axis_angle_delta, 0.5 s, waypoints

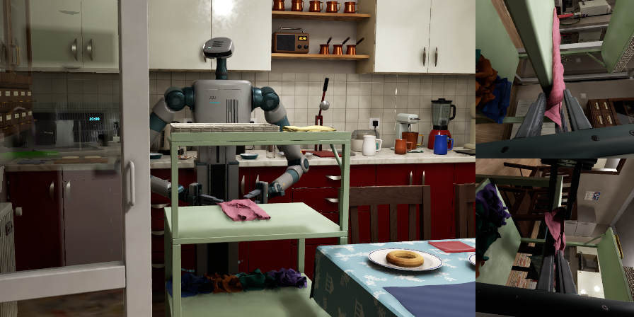R 411 -67 806, 69 72 -8, 11 0 99, 4. L 410 56 805, 72 -69 -7, 10 0 99, 37. Base. Camera 2793 -467 1301, -97 20 -12, 20 98 1

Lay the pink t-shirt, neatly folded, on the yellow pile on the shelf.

right position: -0.1 0.0 0.3; rotation: 0.00 0.98 -0.19 2.7; gripper: 0.0
left position: -0.2 0.1 0.3; rotation: 0.01 1.00 0.00 2.7; gripper: 0.0
base: 0.0 0.0 0.0
